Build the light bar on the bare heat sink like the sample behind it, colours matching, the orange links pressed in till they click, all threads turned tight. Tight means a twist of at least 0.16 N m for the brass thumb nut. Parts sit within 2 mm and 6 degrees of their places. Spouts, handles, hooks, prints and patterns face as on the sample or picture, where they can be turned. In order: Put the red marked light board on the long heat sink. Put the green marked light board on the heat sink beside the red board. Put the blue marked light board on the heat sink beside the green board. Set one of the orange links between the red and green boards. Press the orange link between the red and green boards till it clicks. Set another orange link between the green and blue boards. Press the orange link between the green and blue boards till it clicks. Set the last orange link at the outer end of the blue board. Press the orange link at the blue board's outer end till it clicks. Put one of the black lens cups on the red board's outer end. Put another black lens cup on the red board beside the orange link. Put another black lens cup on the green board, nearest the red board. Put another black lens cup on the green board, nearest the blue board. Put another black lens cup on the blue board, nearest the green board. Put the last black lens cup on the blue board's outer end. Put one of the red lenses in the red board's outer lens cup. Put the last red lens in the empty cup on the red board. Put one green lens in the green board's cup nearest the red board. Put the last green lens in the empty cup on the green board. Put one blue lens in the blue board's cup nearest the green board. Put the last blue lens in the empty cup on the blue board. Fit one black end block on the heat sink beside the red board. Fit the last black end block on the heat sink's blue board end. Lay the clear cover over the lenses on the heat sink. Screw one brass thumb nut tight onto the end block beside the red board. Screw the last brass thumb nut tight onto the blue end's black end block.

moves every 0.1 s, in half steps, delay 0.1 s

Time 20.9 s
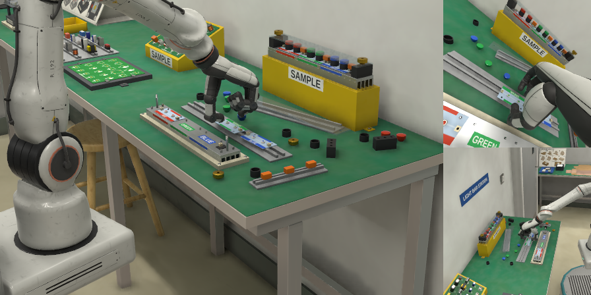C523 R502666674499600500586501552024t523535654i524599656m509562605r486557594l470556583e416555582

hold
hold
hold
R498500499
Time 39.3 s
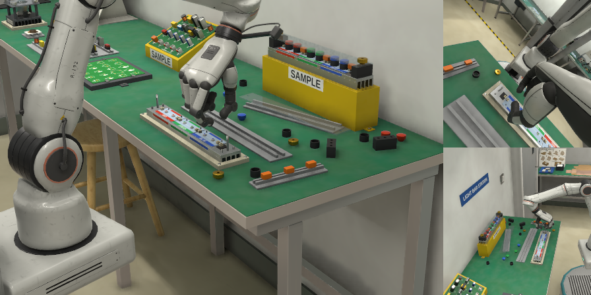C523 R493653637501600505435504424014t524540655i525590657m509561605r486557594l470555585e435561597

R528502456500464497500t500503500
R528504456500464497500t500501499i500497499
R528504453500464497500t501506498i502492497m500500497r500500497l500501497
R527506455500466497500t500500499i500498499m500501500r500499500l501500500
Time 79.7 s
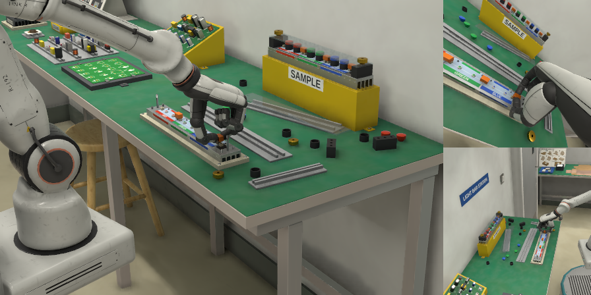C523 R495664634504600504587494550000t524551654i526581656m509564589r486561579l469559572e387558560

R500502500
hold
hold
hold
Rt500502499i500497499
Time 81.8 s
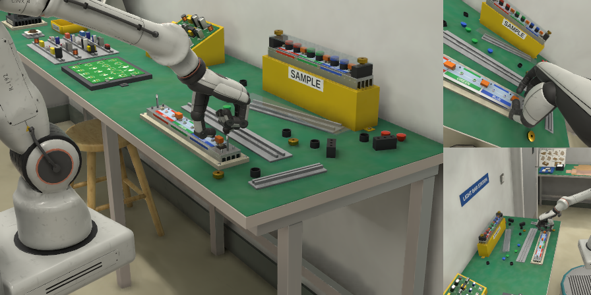C523 R494661635496600507587500550008t524546655i525588657m509563603r486557594l470556584e388558562

R500500500
Rt500505500i500495500
Rm500500501
Ri500495500
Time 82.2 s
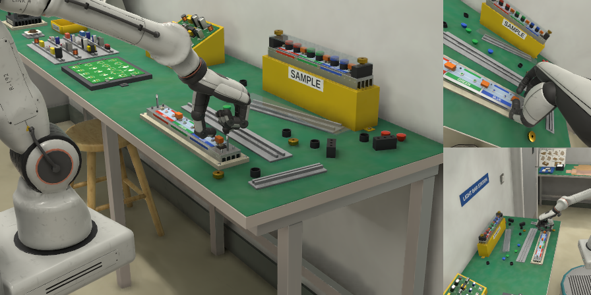C523 R494661635496600508587500550004t524548655i525586657m509561605r486557594l469556584e388558562

Rt500503500i501494500
hold
Rt500503500i501494500
Rt500503500i500494500
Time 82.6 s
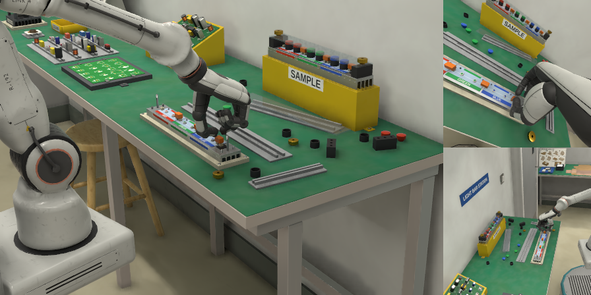C523 R494661635496600508587500550000t524552655i526580657m509561605r486557594l469556584e388558562

Rt500503500i500494500
Rt500504500
Rt500504500
Rt500504500
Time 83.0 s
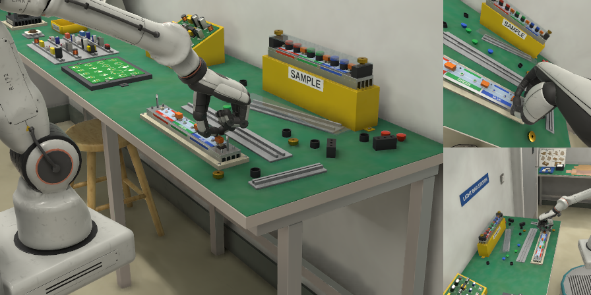C523 R494661635496600508587500550000t524556655i526575658m509561605r486557594l469556584e388558562

Rt501505497i502493496m499500499r500500499l501500499
Rt501501499i502496498m499500495r500500496l501501496
R500502500
Rt500501499m500500495r500500496l501500496
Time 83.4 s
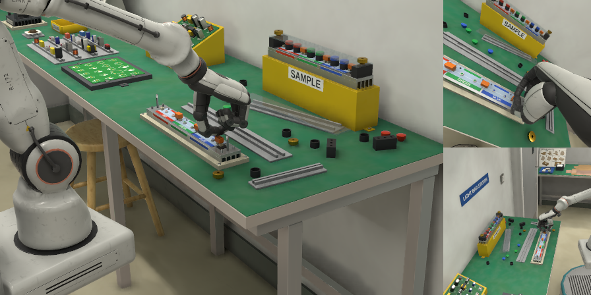C523 R494661635496600508587500550000t525557655i528574657m508561602r486557591l470556582e388558562

Ri500498498m501500496r500501496l500500497
Rm501501497
Rl500501499
Ri500498499
R501504498r500501499
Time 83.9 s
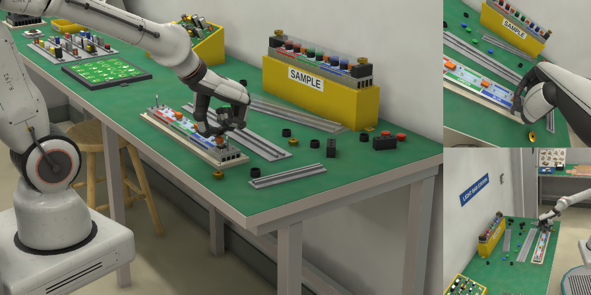C523 R494661635496600508587500550000t524557654i528574657m509562597r486558587l470557578e388558562

R500512500
R500518500499500502500t500501499
R498522499t501504498i501496498
R498530499t502510496i502490495
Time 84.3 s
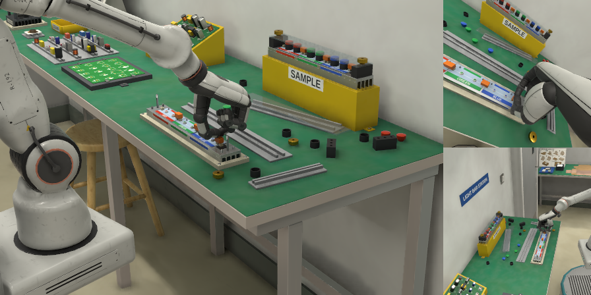C523 R495662635496600508587500550000t524557653i528574656m509562597r486559586l470557578e389557563

R497536498t502517493i502484492m500500497r499501497l500500498
R494538498i501485492m500500496r499501496l500501497
Rm500500496
R495532496m500500496r500501496l501501497
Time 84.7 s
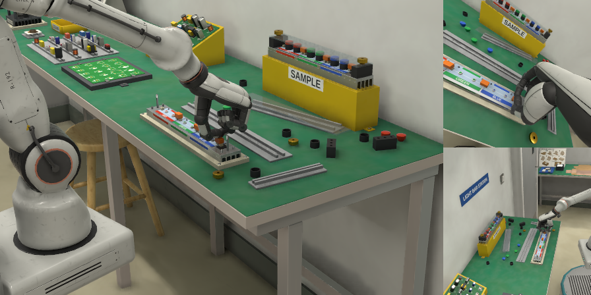C523 R495663635496600508587499549000t524558651i528572654m509562595r486559584l469558576e390557563

R495524496m500501497l500501497
R495510496t503513496i502488495m500501499r500501499l500500499
R495494496t502503500i500499499m500499506r500499505l501498503
R495482496t501490502i498512501m500501508r500498506l501499506
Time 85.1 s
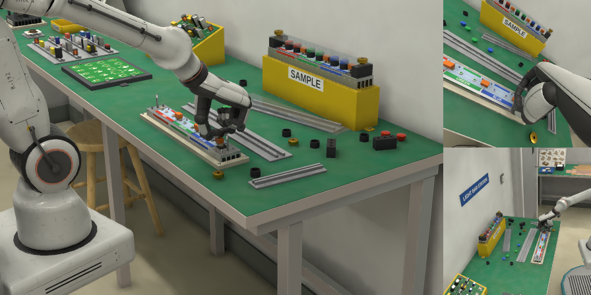C523 R495663635495600508587500550000t523558652i527572654m509563591r486560580l469559573e390557563

R498476499t501486502i498516501m500499508r500498510l501498509
R500480500
Rm500500503r500499507l501499505
Rm500500503r500500503l500500502
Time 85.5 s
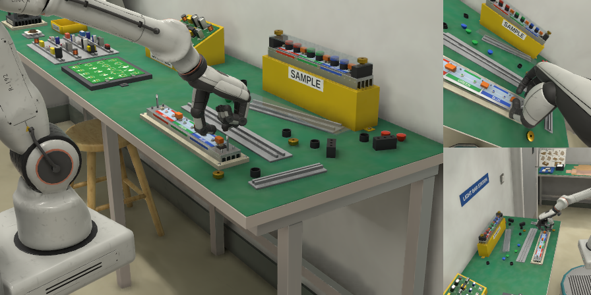C523 R494659635495600507587501550007t525546654i525587656m509562600r486558591l470556582e388558562

Rm500500503r500500502l500499502
Rm500500503
R500492500m500500503
R499478504498498499500
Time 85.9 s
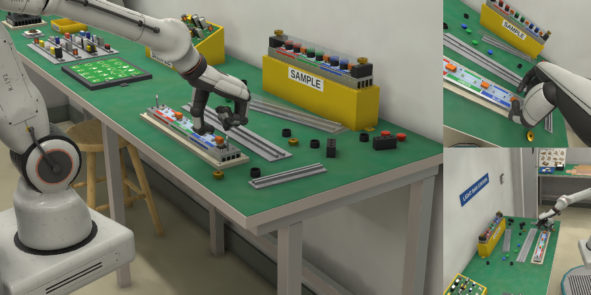C523 R494659635495600507587501550010t525544655i525589656m509562603r486557594l469555585e388558562

R495472524498494499500t499496500i499504500
R488476559497490498500
R484486588495486496500t500496500
R483494602495482496500
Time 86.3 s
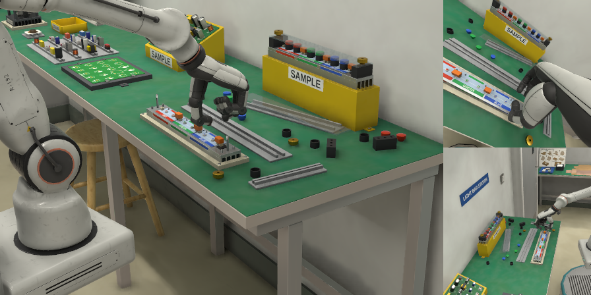C523 R493654641496600505585500553014t524541655i524592657m509562605r486557594l469555585e389558560

R480500610495480496500
R478502612496480495500
R477502610498480493500
R478504609499478494500
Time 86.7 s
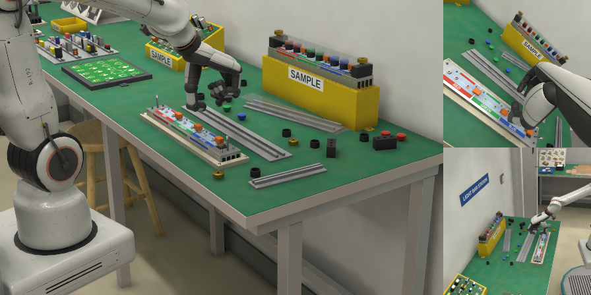C523 R489654664499600499577501564017t524540655i524593657m509562605r486557594l469555585e402555566

R480504610498478496500
R484504611499480494500
R490504610499480494500
R498504612499480494500
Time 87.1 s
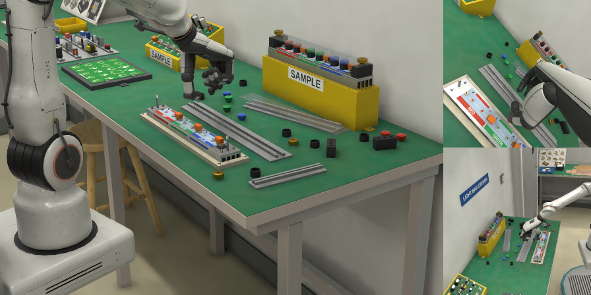C523 R486654688504600496566501575017t524540655i524593657m509562605r486557594l469555585e413555580

R511504611499480492500
R521504608499478492500
R529502607500478493500
R538502599500480493500
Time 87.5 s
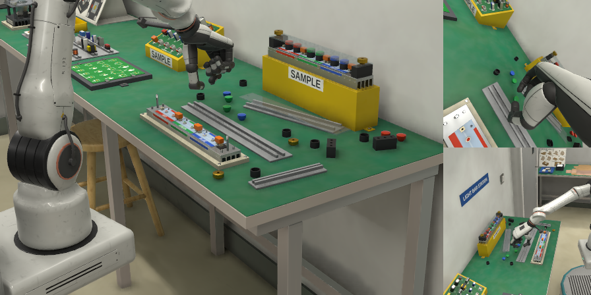C523 R488656712510599493553501585017t524540655i524593657m509562605r486557594l469555585e422559598

R545502597502480491500
R549502597502480491500
R551502596503480492500
R551502596503480492500
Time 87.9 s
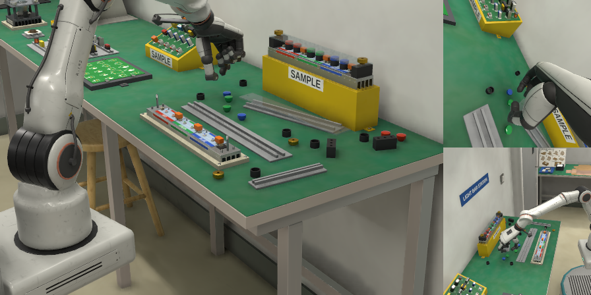C523 R497656734516598493540501592017t524540655i524593657m509562605r486557594l469555585e431569617

R550502590502480491500
R547506583503482490500
R543510575503484492500
R538522566503484492500
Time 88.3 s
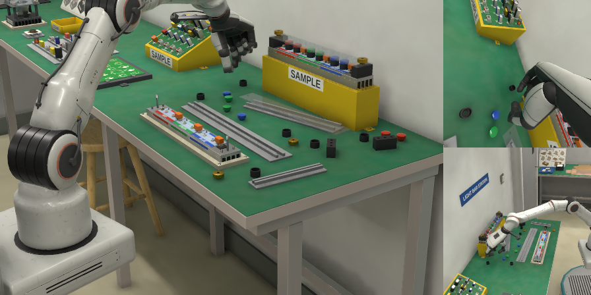C523 R507658754522597494526500597017t524540655i524593657m509562605r486557594l469555585e441585633

R534534558503486492500
R522540537504490495500
R512536514505492496500
R506520499
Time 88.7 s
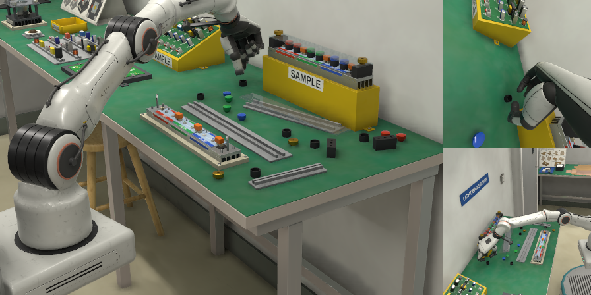C523 R513665767526596496516500599017t524540655i524593657m509562605r486557594l469555585e447604644

hold
hold
R502498497500500500500
hold
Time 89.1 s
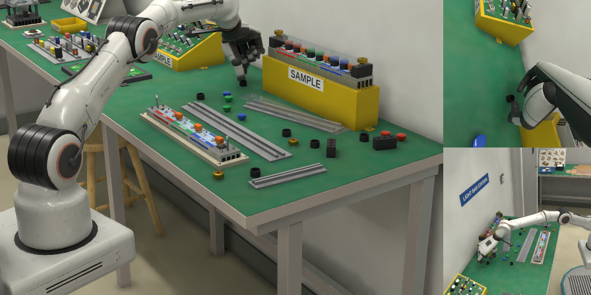C523 R514667767527596499514497599017t524540655i524593657m509562605r486557594l469555585e447603643

R500502497
R500506497
R501512498
R501520498498500499500
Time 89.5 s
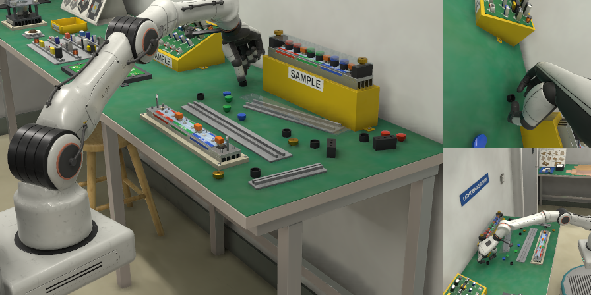C523 R514668767527596498514498599017t524540655i524593657m509562605r486557594l469555585e447603644

R500522497
R500514497
R500506497t500507500i501495500
R500504497
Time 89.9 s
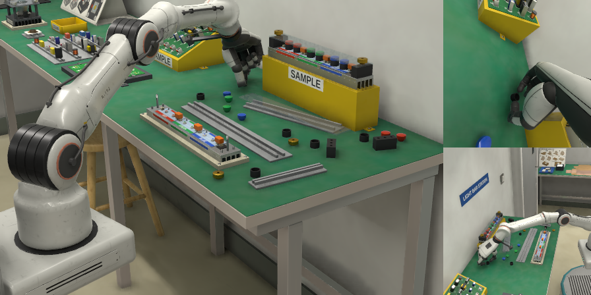C523 R514673767528596497514499599017t524540655i524593657m509562605r486557594l469555585e447605644

Ri501495500
R500500497i500495500
Ri500495500
Rt500497500i500499500
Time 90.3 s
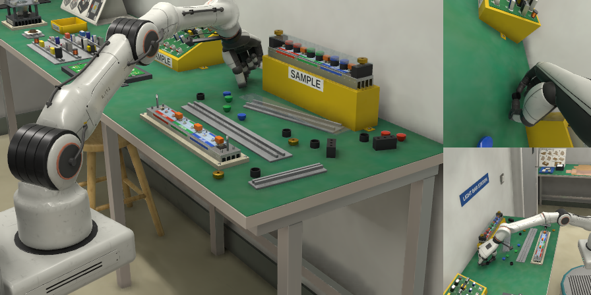C523 R514674767528596498514498599007t524546655i525588657m509562605r486557594l469555585e447605644

Rt500500499i500498499m500500499r500500498l501501498
Rt501503498i501496498m500499495r500500496l501501496
Ri501495497r500500496
Rt500506498i501494498m500500495r500500496l501501496
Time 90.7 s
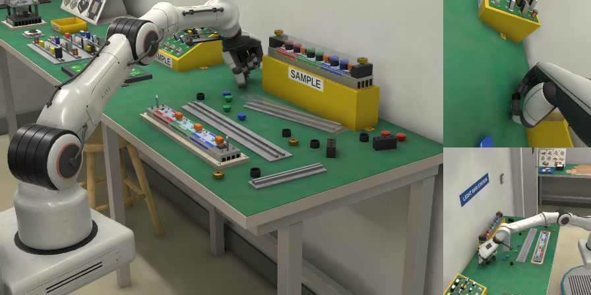C523 R514674767528596498514498599007t524545654i525586656m509562603r486557592l470556583e447605644

Rt500505499m500500495r500500496l501501496
R500496497t500503500i500497500r500500496
R501496496t500502500i500498500m500500496r500501496l500501497
Rm500501497l500501497
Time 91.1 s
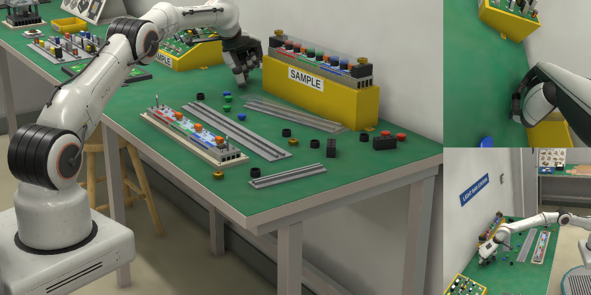C523 R514674767528596497514499599006t524546654i525585656m509561597r486557587l470557578e447605644

Rr499502498l500501498
Rm500501500
hold
R500486497
R500470497l500499501
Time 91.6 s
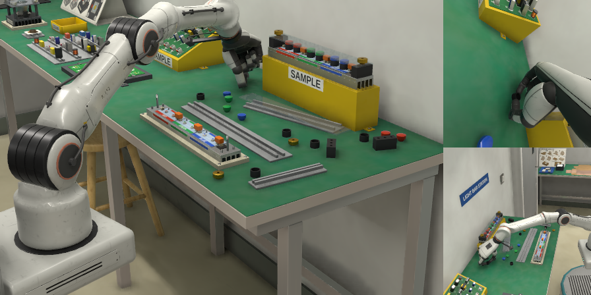C523 R514674767528596498514499599007t524545655i525585657m509563594r486559584l469558575e447604644

R496444495500502500500
R494426491500504500500
R484426475502508501500i501497498l501500500
R469442454500514500500
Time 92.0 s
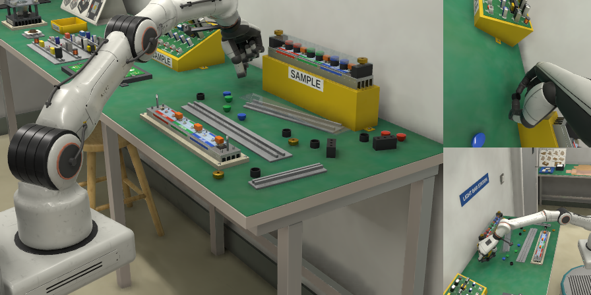C523 R514664766528596497515498599007t524545655i525585657m509563594r485559584l469557576e446602643

R457458440500516500500
R452476431499516502500t500503499
R449492424497516500500t500504498i500497499m500500498r500501498l501501499
R444502418497518500500t501505498i501496499m500501497r500501497l500501498
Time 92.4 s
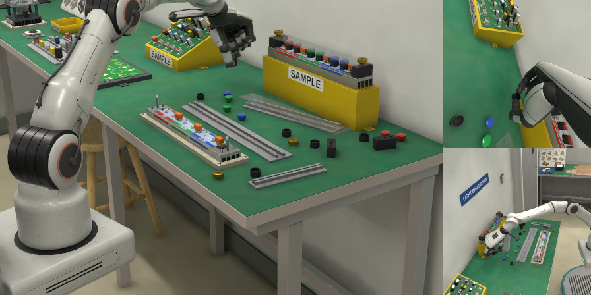C523 R505654755527596495526497596007t524545655i526585656m509563594r485559584l469557576e438582632

R439506411497520500500i501495498m500501496r500501497l500501497
R439508411497520500500t501505498r500501497
R439510411497520500500m500500498
R439510411496520502500t500506498i500494498
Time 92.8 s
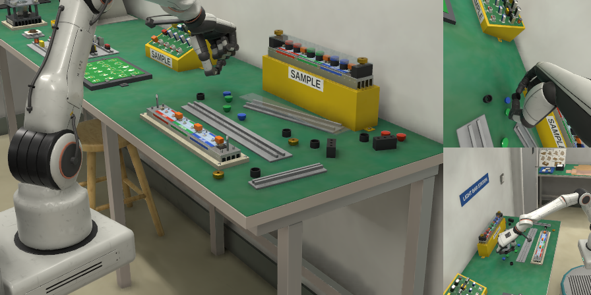C523 R493655736526596492540497592007t525546654i526585656m509564591r486560581l469559573e428568617

R439510409496520502500r500501499l500501499
R439508409496520502500
R441508413496520502500
R441510413496520502500
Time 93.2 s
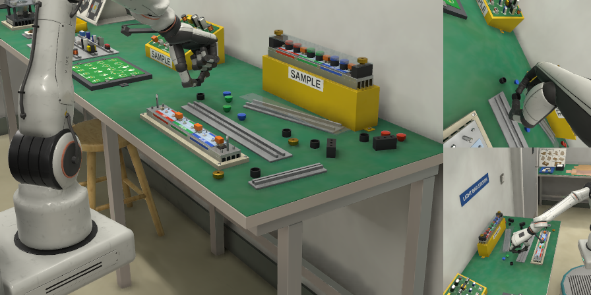C523 R480657717524596488553497585007t524546654i525585657m509564590r486561580l468560572e419559602

R441512413496522502500
R444512418496520499500
R451514428496516499500
R465516446496510502500
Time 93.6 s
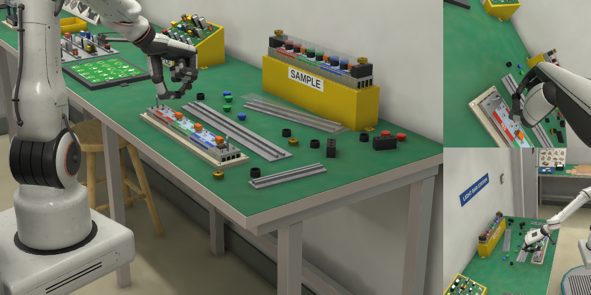C523 R467660699523596485565497576007t524546654i525585657m509564590r486561580l468560572e412556588

R478516466496506502500
R490510483496504502500
Rt501505499
Rt501504499i501495498m500501499
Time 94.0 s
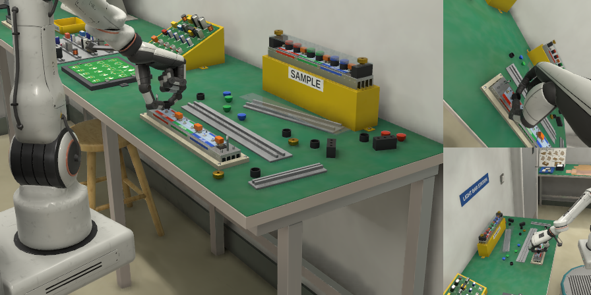C523 R461663690522596482569498572007t524546654i525585657m509564590r486561580l468560572e411555583

Rt501502499i501497498m500500501r500500501l501499501
Rm500499503r500499502l502499502
Rm500499504r500498503l502498503
R501502498i500497499m500499503r500499503l501499503
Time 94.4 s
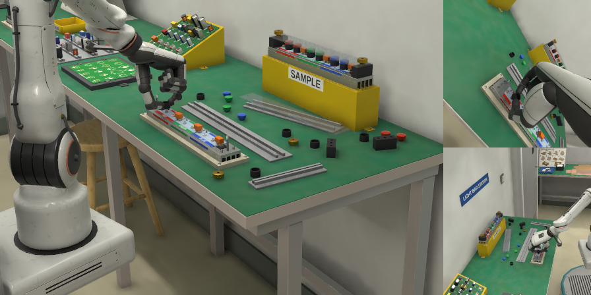C523 R461663690521596482569499572008t525545654i526585656m509563590r486561581l469559573e411555583

R502506497502500497500
R501510496
R500512497m500500502r500499501
R501510498
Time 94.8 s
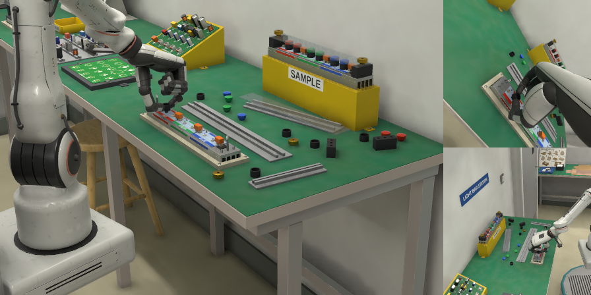C523 R462664690523596482569497572007t525545654i525585657m509562593r486560584l469558576e411555583

hold
R500500497
hold
hold
